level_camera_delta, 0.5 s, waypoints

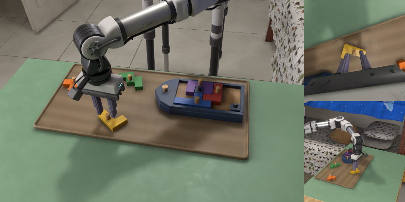R -163 600 581, 0 100 -1, -95 0 31, 31. Camera 654, -4 70 71, 100 6 0

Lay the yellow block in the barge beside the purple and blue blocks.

R500514500500500500476
